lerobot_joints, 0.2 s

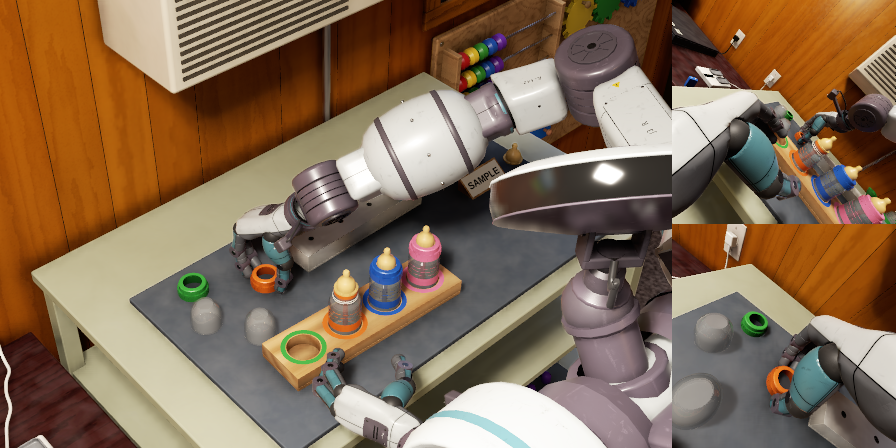R joints 123 37 -115 98 50 -49 74, 819 -94 33, 0 1 -100, 99 16 0, 47, tips 21 22 154, 30 88 155, 6 89 155. L joints 49 34 -75 136 -50 -81 155, 518 -50 93, 70 -68 -22, -70 -72 1, 69, tips 21 -13 153, 29 -102 155, 6 -102 155. Torso joints 389. Base. Camera -217 691 1269, 56 -51 -66, -67 -74 1
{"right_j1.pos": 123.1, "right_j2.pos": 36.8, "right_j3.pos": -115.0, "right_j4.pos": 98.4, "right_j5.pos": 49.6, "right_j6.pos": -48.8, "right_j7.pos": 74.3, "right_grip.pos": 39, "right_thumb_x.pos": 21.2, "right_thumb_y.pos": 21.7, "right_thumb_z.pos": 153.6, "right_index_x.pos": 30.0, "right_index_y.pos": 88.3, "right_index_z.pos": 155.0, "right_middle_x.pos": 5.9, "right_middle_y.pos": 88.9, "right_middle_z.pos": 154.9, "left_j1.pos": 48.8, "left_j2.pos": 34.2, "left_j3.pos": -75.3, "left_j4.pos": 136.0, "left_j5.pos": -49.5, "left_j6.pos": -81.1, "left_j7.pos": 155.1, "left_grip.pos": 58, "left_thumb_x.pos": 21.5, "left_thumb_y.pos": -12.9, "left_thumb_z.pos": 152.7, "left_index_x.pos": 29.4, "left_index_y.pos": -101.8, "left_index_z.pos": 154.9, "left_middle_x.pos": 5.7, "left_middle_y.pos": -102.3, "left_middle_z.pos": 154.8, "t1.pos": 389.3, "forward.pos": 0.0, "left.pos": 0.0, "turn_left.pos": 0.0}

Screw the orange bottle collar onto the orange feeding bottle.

{"right_j1.pos": 126.6, "right_j2.pos": 38.1, "right_j3.pos": -115.4, "right_j4.pos": 101.6, "right_j5.pos": 51.7, "right_j6.pos": -50.3, "right_j7.pos": 74.2, "right_grip.pos": 26, "right_thumb_x.pos": 22.2, "right_thumb_y.pos": 27.7, "right_thumb_z.pos": 152.5, "right_index_x.pos": 30.0, "right_index_y.pos": 86.3, "right_index_z.pos": 154.0, "right_middle_x.pos": 5.9, "right_middle_y.pos": 86.9, "right_middle_z.pos": 153.9, "left_j1.pos": 50.8, "left_j2.pos": 33.1, "left_j3.pos": -73.9, "left_j4.pos": 133.9, "left_j5.pos": -46.9, "left_j6.pos": -80.0, "left_j7.pos": 154.9, "left_grip.pos": 58, "left_thumb_x.pos": 21.5, "left_thumb_y.pos": -12.8, "left_thumb_z.pos": 152.7, "left_index_x.pos": 29.4, "left_index_y.pos": -102.0, "left_index_z.pos": 154.9, "left_middle_x.pos": 5.8, "left_middle_y.pos": -103.0, "left_middle_z.pos": 155.0, "t1.pos": 386.3, "forward.pos": 0.0, "left.pos": 0.1, "turn_left.pos": 0.0}
